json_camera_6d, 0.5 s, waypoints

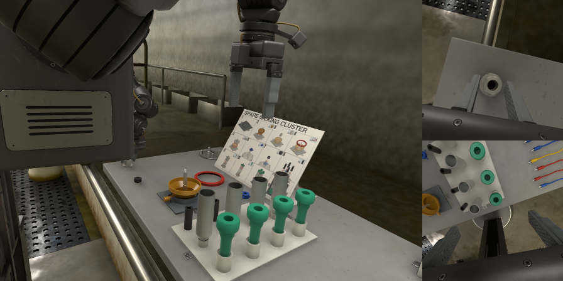R 77 -70 535, -8 96 28, 44 29 -85, 110. L -362 81 1159, -33 71 62, 83 -11 55, 40. Base. Camera 460, 7 -96 -29
{"right": {"position": [0.077, -0.070, 0.535], "rotation": [0.895, -0.061, 0.442, 0.440, 0.288, -0.850], "gripper": 0.110}, "left": {"position": [-0.362, 0.081, 1.159], "rotation": [-0.459, -0.695, 0.554, 0.827, -0.105, 0.552], "gripper": 0.040}, "base": [0.000, 0.000, 0.000]}

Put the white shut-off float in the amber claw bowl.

{"right": {"position": [0.077, -0.070, 0.534], "rotation": [0.895, -0.061, 0.442, 0.440, 0.288, -0.851], "gripper": 0.110}, "left": {"position": [-0.359, 0.078, 1.156], "rotation": [-0.459, -0.694, 0.554, 0.827, -0.105, 0.552], "gripper": 0.017}, "base": [0.000, 0.000, 0.000]}
